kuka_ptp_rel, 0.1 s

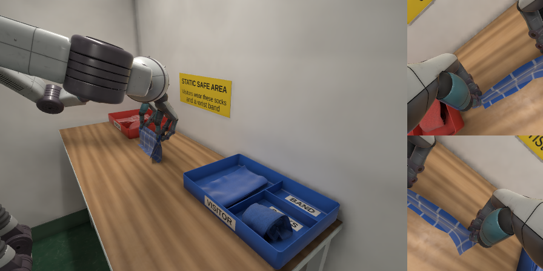R joints 75 38 -86 93 61 -73 54, 668 -108 111, -38 -3 -92, 92 8 -38, 0, tips 20 47 154, 31 61 154, 5 59 154. L joints 45 21 -39 92 32 -97 34, 669 89 110, -38 3 -92, -92 6 39, 0, tips 21 -46 154, 30 -62 155, 5 -58 153. Torso joints 570. Base. Camera 273 -976 477, 55 75 -36, 81 -59 1

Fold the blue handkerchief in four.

R: PTP_REL {A1 0.08, A2 -0.28, A3 0.18, A4 -0.77, A5 0.93, A6 -0.36, A7 -0.68}
R: GRIP(0.2)
L: PTP_REL {A1 0.38, A2 -0.30, A3 0.25, A4 -0.78, A5 0.79, A6 -0.58, A7 -0.28}
